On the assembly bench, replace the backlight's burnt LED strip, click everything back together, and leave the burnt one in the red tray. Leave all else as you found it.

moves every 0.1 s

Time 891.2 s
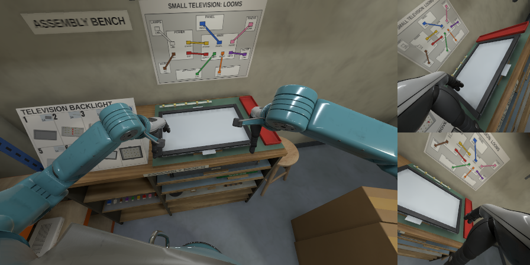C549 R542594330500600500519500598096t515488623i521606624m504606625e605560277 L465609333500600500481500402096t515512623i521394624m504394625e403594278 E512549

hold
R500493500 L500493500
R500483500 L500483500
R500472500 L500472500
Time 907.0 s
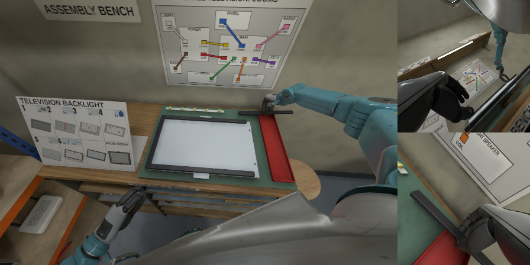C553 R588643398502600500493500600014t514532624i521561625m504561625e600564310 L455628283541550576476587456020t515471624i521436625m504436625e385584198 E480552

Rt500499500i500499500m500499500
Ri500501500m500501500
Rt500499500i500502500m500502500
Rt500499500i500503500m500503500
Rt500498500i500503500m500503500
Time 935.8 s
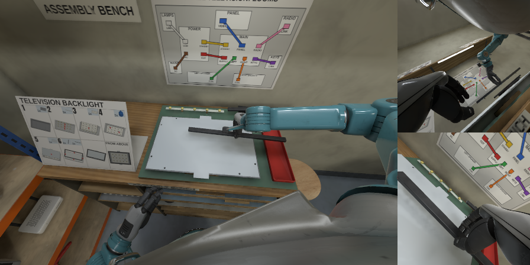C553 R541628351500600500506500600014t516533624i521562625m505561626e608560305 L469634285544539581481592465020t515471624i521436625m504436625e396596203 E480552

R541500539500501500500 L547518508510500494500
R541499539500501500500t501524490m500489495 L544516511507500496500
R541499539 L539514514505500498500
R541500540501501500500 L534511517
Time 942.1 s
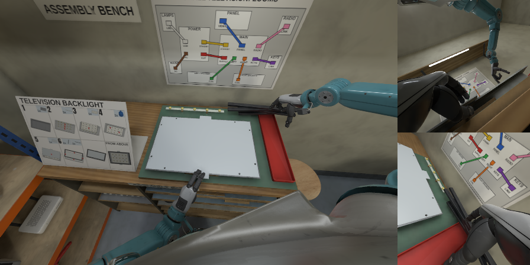C553 R587621368500600500462500593066t515491624i515602625m507544574e625542286 L502643306546526585488597477018t515470624i521437625m504436625e431611227 E480552

R497503483500486500500t500512495i500488495 Lt500495500i500505500m500505500
R497504480500482500500t500510489i500489490 Lt500495500i500505500m500505500
R497504477500481500500t501511484i501488483 Lt500495500i500505500m500505500
R496504478500482500500t501510487i501489487 Lt500495500i500505500m500505500
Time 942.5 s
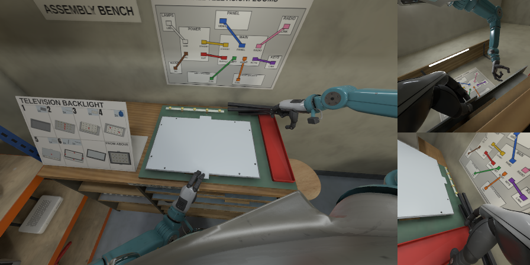C553 R586622361500600500443500582040t515509617i515584618m507544574e626540283 L502643306546526585488597477005t515463625i521443626m504443625e431611227 E480552

R497503482500485500500t501512492i502490492 Lt500495500i500503500m500505500
R498502487500488500500t501511497i502490498 L500499500t500495498i500504498m500502499
R499501493t501505499i501494499 L500493500497500500500t502484493i499511495m500505497
Rt500501500i500495500 L500485501494500501500t503473487i498517492m500508495
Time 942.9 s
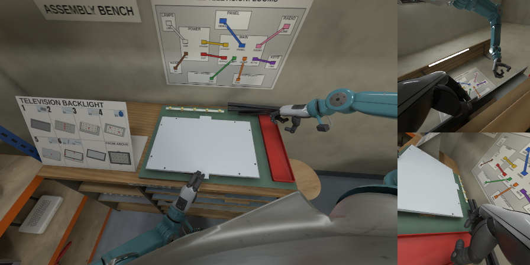C553 R585623354500600501428500569018t517523607i517570608m507544574e627539281 L502642306546527584488596476000t515460624i521447625m504446625e429611226 E480552

Rt500499500i500497500 L499472502490500501500t504471485i498518491m501508495
Rt499500500 L499461504486500501500t504471485m501509495
Rt500503500 L500456506485500501500i502518492
Rt500504500 L501456507485500501500i498517492e505505466
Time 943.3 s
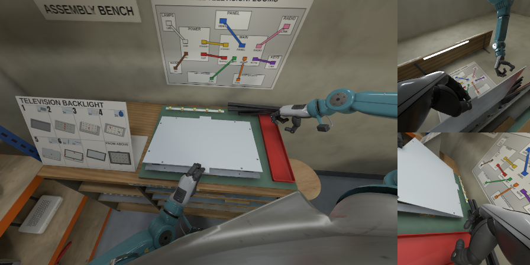C553 R585623354500600501428500569017t517524607i517567608m507544574e627539281 L502629307545543578487590458000t516459624i522448625m505447624e421610218 E480552

Rt501503499i501496499m500500499 L500462508487500501500m500508496e522509464
Rt501501500i500499500m499500500 L500469507491501500500e520506478
R500500500t500502499i500498499 L500475507494501500500e502500504
Rt500501500i499502500 L501478507494500500500e483495525
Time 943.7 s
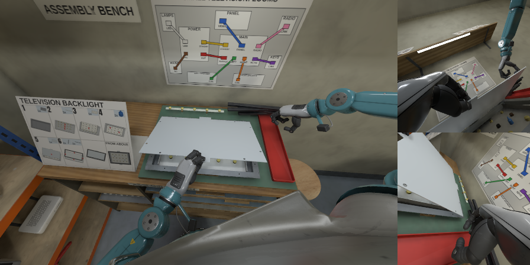C553 R585623354500600501428500569013t517527606i518565607m506544574e627539282 L502615310546554571486583446000t515459624i521448625m504447624e426612211 E480552

L501481507492500501500e477491535
L501476511490500501500e476485546
L501465519486500501500e477477562
L502458525482500502500e484469573
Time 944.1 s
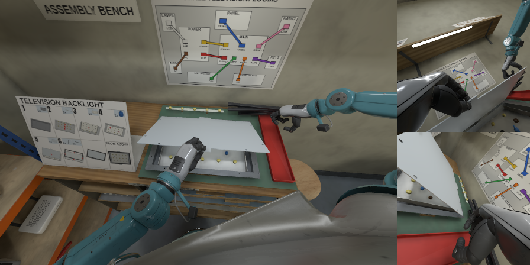C553 R585623354500600501428500569013t517528606i517567607m506544574e627539282 L502605316545564563486574434000t515459624i521448625m504447624e417606230 E480552

L503457529480501502500e493462573
L504458531480501502500e500458567
L503459534481501502500e506454561
L503461537481501502500e510452554
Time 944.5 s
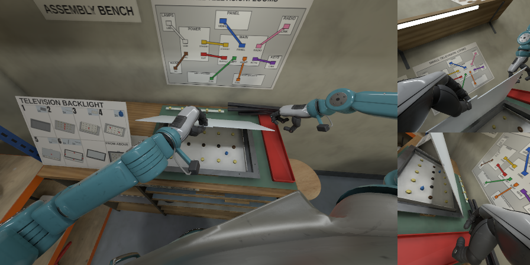C553 R585623354500600501428500569013t517528606i517567607m506544574e627539281 L503588328543580542484553417000t515459624i521448625m504447624e416589258 E480552

L503463540481500501500e514451547
L504466542482499501500e519452540
L504469543484499501500e523455533
L504473544488496500500e523455527
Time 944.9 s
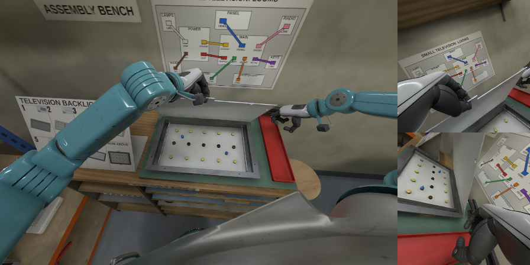C553 R585623354500600501428500569013t517528606i517567607m506544574e627539281 L504575345542589520484529406000t515459624i521448625m504447624e423570276 E480552

L504476546494493499500e519453522
L504478546499490499500e517450518
L503478544500489500500e520449514
L502475536501490500500e519451509
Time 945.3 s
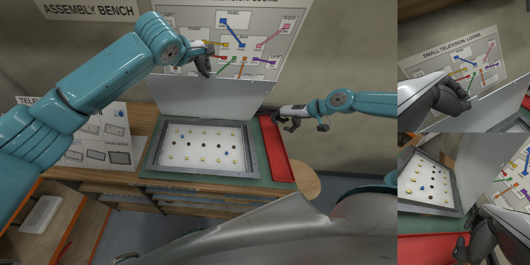C553 R585623354500600500428500569013t517528606i517567607m506544574e627539281 L505566361540590519493524403000t515458623i521447625m504446625e432549284 E480552

L500469524501492499500e515457505
L496468505501495499500e498462499
L490475480500497500500e476466494
L487484466499499500500t503474487i498519491m501510495e465476491
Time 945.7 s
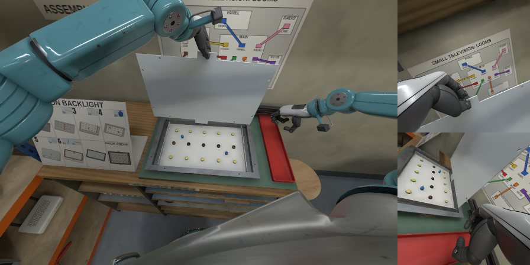C553 R585623354500600500428500569013t517528606i517567607m506544574e627539281 L505554367538589523502524403000t515457623i521447625m504446625e431532284 E480552

L488492467e470487492
L490494469498500499500
L489493462
L488491459498500500500
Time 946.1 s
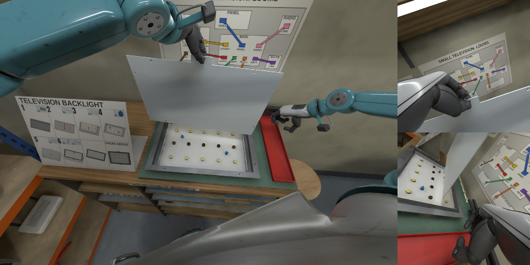C553 R585623353500600500428500569013t517528606i517567607m506544574e627539281 L500550350539590521503522403000t515457623i523448625m506445626e419528280 E480552

L489492465
L489493469498501500500
L487492463
L485491461498501500500
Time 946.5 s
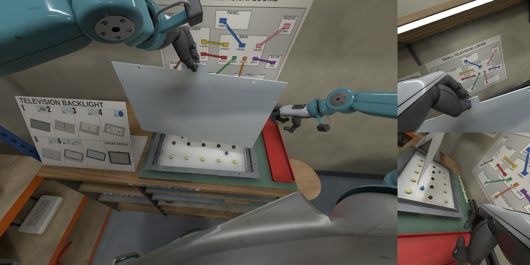C553 R585623354500600500428500569013t517528606i517567607m506544574e627539281 L495547335539590519503520402000t515457623i523448625m506445626e410526276 E480552

L485491467t504474487m499512493
L484492472498500499500
L479490468497500499500
L476490467
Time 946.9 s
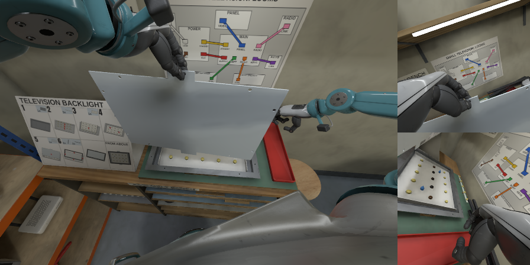C553 R585623354500600500428500569013t517528606i517567607m506544574e627539281 L488544321540590517503518402000t516457623i523448625m504446625e401525270 E480552

L477490474
L477490479499501500500
L471489477498501500500
L464487474
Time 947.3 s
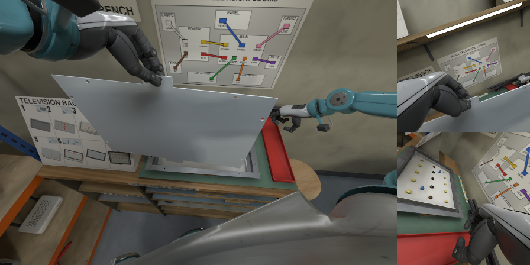C553 R585623354500600500428500569013t517528606i517567607m506544574e627539281 L478540310540590515502516401000t516458623i523448625m504446625e391524261 E480552

R499500500500499500500 L459486475499500500500
L457486478
R500500500 L456486483
L454485487499500500500
